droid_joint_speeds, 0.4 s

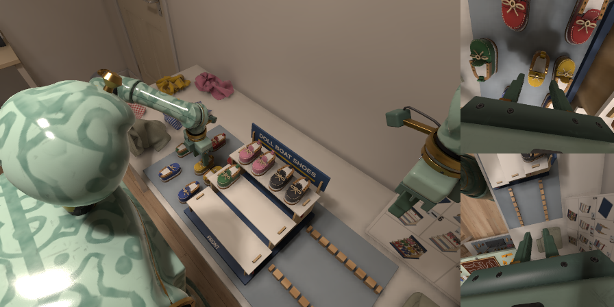R joints 148 46 -118 85 -104 126 -100, 504 -311 410, 0 0 -100, 100 0 0, 23. L joints 95 55 -101 116 108 -93 88, 446 249 81, 0 1 -100, -3 -100 -1, 51. Torso joints 264. Base. Camera 145 -281 799, 42 50 -76, 75 -66 -2

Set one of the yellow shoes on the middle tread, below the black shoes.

[0.00, 0.00, 0.00, 0.00, 0.00, 0.00, 0.00, 0.79, -0.18, -0.04, -0.02, -0.08, -0.23, 0.16, -0.07, 0.54, 0.000, 0.000, 0.000, 0.000]
